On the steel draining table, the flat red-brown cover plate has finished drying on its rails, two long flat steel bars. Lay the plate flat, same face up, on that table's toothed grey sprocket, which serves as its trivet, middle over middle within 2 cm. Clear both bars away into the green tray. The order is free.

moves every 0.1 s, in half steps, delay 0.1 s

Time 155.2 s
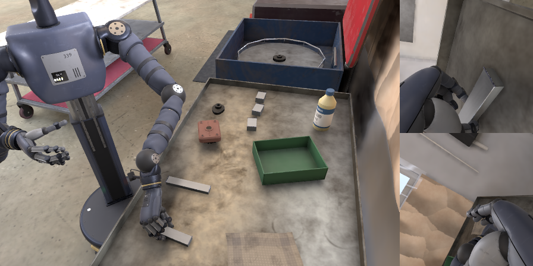C540 R395623404596492527528510404096t515488623i521606624m504606625r487607622l472604602e291676451 L461694370551582473544502590016t513476624i515433625m506456574r490460566l479461560e467644480

Lt505472490i505526489m500500497r500500497l500500497
Lt507462483i507536482
Lm500500497r500500497l501500497
Lt506461482i507537481m500500497r500500497l501499498
Li507537481m500500497r500500497l501499498
Lm500500497r500500497l500500498
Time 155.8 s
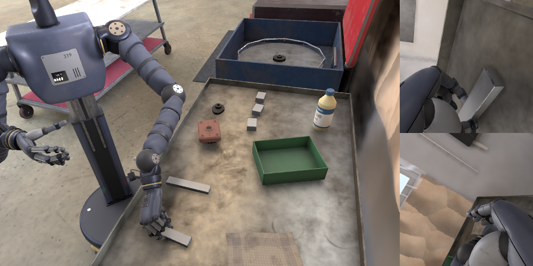C540 R395623404596492527528510404096t515488623i521606624m504606625r487607622l472604602e291676451 L461694370550582473544503590012t513473624i515435625m506456570r491460562l479460556e467644480

hold
L501502502m500500497r500500497l500500498
L501484502
L501460502t507462483m500500497r499499498l500499498
L503428501
L506408506500498500500
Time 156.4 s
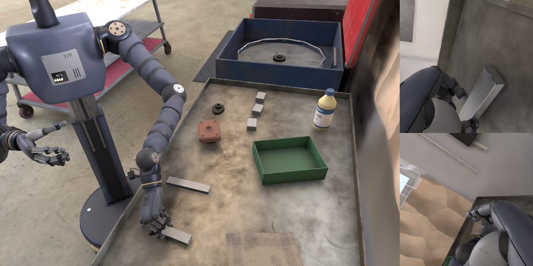C540 R396624404596492527528510404096t515488623i521606624m504606625r487607622l472604602e291676451 L461692370550582474544502590012t515473624i515435625m506456565r490460558l479460553e468643480

L531408519500494500500t504461482m500499498r500499499l500499499
L560424531500490500500
L583452542500486500500
L595476546500486500500r500498499e543480549
L598490551500486500500e540484553
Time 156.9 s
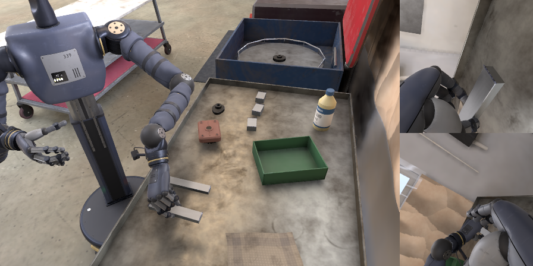C540 R395623404596492527528510404096t515488623i521606624m504606625r487607622l472604602e291676451 L472672376552582477538502592013t515473624i515435625m506455563r490459556l478458551e477635486

L598494551499486498500e536486553
L596496551500484500500e531488549
L597496550500484500500e527488547
L597496550500486500500e524488546
L598496551499486498500e522486546
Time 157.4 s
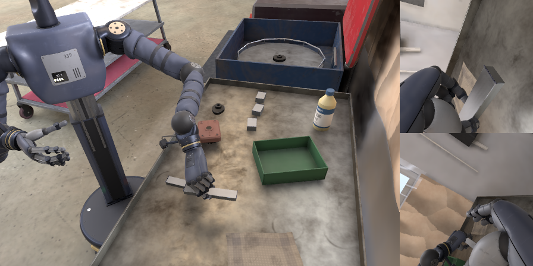C540 R396624404596492527528510404096t515488623i521606624m504606625r487607622l472604602e291676451 L499672389555582484525502597013t515473624i515435625m506455563r490457556l478458551e486632499

L598496551499486498500t503461482
L597496550500486500500
L597496550500486500500
L596496551500484500500
L595496549499484498500
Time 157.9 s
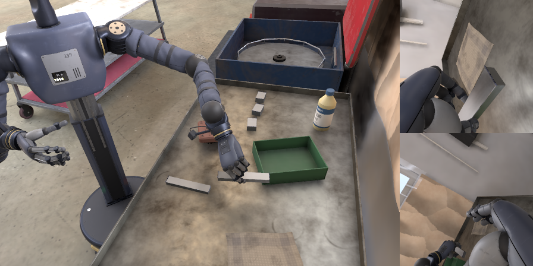C540 R396623404596492527528510404096t515488623i521606624m504606625r487607622l472604602e291676451 L525672403556582491513502599013t514473624i515435625m506455563r490457556l478458551e491629509

L590496545499486498500
L582498543500488500500
L575498540500490500500
L570498536499490498500
L565498532499490498500
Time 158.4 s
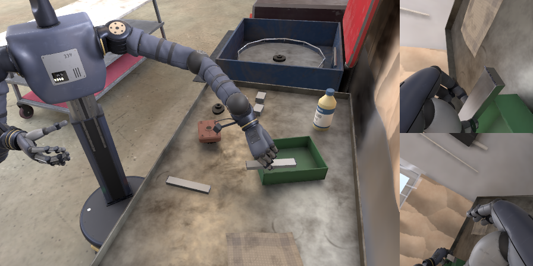C540 R396624404596492527528510404096t515488623i521606624m504606625r487607622l472604602e291676451 L549673415557582498500503600013t513473624i515435625m506455563r490457556l478458551e492627513

L557500530
L550502527502496499500
L543502523
L536502520
L528502518
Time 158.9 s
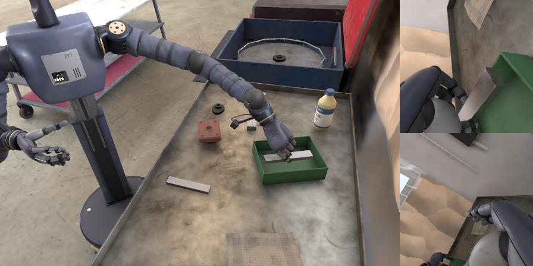C540 R396623404596492527528510404096t515488623i521606624m504606625r487607622l472604602e291676451 L565674423557582501495502600013t513473624i515435625m506455563r490457556l478458551e492626511

L523500514
L511496507
hold
hold
hold
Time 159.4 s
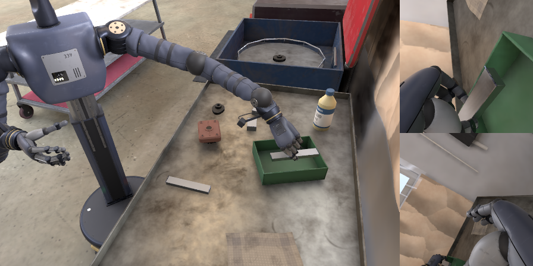C540 R396624404596492527528510404096t515488623i521606624m504606625r487607622l472604602e291676451 L570675426557582501495502600013t513473624i515435625m506455563r490457556l478458551e491626509

hold
hold
hold
L498494501
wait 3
L497512502
L496530500
L497544499
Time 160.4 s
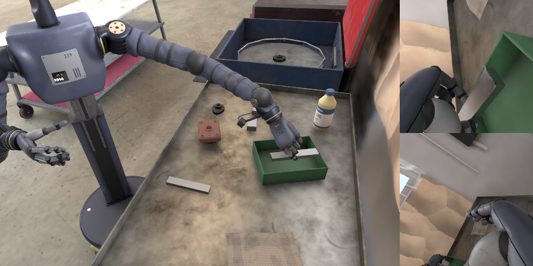C540 R396623404596492527528510404096t515488623i521606624m504606625r487607622l472604602e291676451 L570676426558582501495502600013t513473624i515435625m506455563r490457556l478458551e491626509

L499544498
L498542501
L497536499
L498528501
L498524501
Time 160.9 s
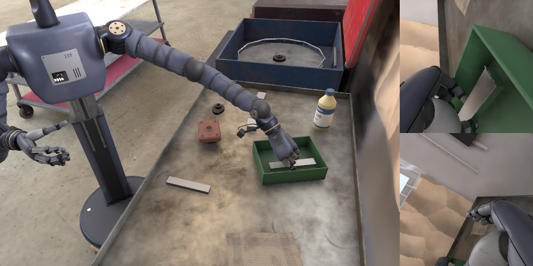C540 R396624404596492527528510404096t515488623i521606624m504606625r487607622l472604602e291676451 L570687426557582501495502600013t513473624i515435625m506455563r490457556l478458551e488631504

L498520501
L497514499
L498506501
hold
hold
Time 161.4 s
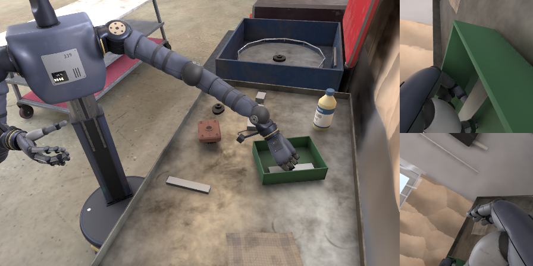C540 R396623404596492527528510404096t515488623i521606624m504606625r487607622l472604602e291676451 L570693426558582501495503600013t513473624i515435625m506455563r490457556l478458551e486633501

hold
L498502501t502479494i504521493
Lt501500500i500500501
Lt500501500i500499500
Lt500502500i500497500
Lt500503499i500497499
Lt501509500i500492500m500501503r500501502l500501501
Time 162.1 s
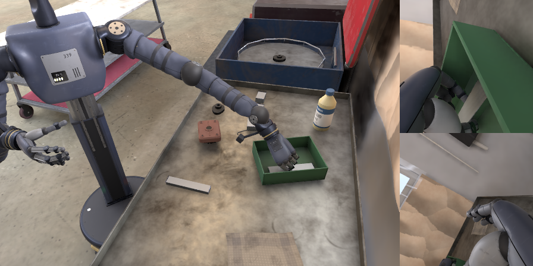C540 R395623404596492527528510404096t515488623i521606624m504606625r487607622l472604602e291676451 L569693426558582501495503600016t512475624i515432625m506455563r490457556l478458551e486633501

L500502500t502509500i500490500m500501507r500503503l500501504
Lt503507501i500490501m500501509r500502506l500501503
Lt504504501i501492501r500501504l501501505
Lm500500505l500500503
Lt503498500i500501500r500500505l501501505
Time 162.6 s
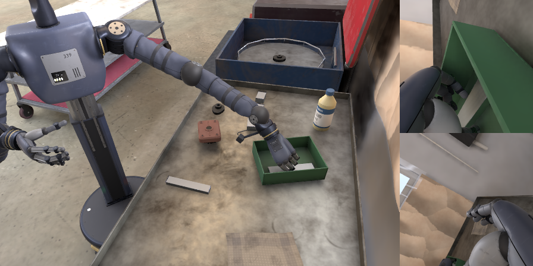C540 R395623404596492527528510404096t515488623i521606624m504606625r487607622l472604602e291676451 L569693426558582501495502600029t513483624i515421625m506457571r490460561l478460555e486633501

Lt502491499i500509499m500500501r500500503l501501502
Lt503484497i501517497m500500497r500499500l501500499
Lt503477495i502522495r500500497
Lt503488497i502513497m500500497r500500497
L499490498t502493499i501508499r500500499
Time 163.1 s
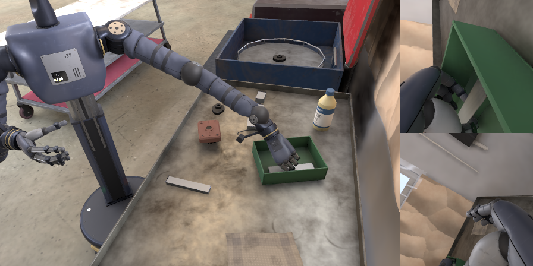C540 R395623404596492527528510404096t515488623i521606624m504606625r487607622l472604602e291676451 L569693426558582501495502600013t514473623i516432624m507457571r490459563l479460557e486633501

L499470498t502500500i500501500m500500501r500500501l500501501e516484521
L502444499t500508501i499493501m500500504r500500502l500500502
L501420502t499510501i499489501m500500502l500500502
L491410501498502501500i499490501m500500502r500500502l500500502
L478402499498504501500m500500502r500500502
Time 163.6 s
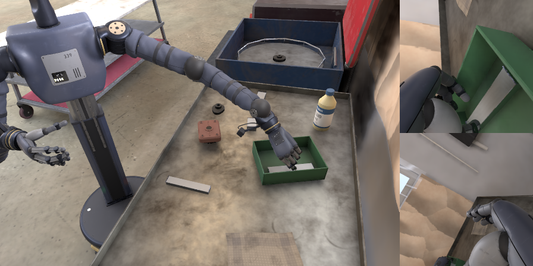C540 R396623404596492527528510404096t515488623i521606624m504606625r487607622l472604602e291676451 L570683426558582501495502600022t515479624i515427625m507457573r490460563l479460558e490628506

L453418497500506500500
L421448495501510502500r500500501
L397478494502512503500
L390492494501514502500
L389500492501514502500e504494540
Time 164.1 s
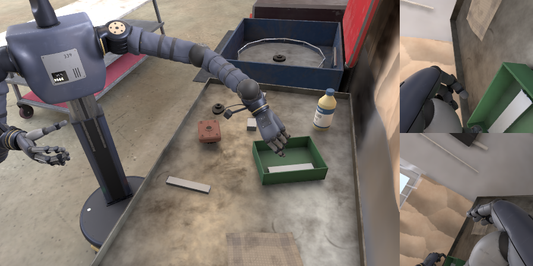C540 R396623404596492527528510404096t515488623i521606624m504606625r487607622l472604602e291676451 L554666424557582497502503600029t515484624i515423625m507457575r490460565l479461559e494622521

L389502492500514504500e503492531
L388502490500514504500
L388504490502514503500
L389502492501514502500
L390502491499514503500
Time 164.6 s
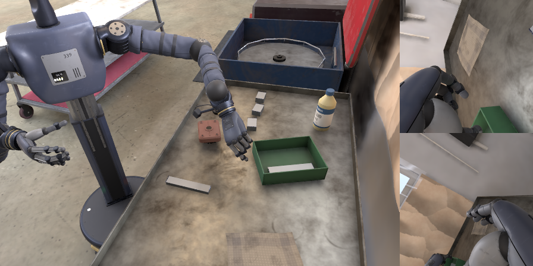C540 R396623404596492527528510404096t515488623i521606624m504606625r487607622l472604602e291676451 L524666422555583490514502599029t515484624i515423625m507457575r490460566l479461559e495622529

L393506492500514504500
L396510492502514503500
L403514492501514502500
L410516493501512502500
L419520494501510502500
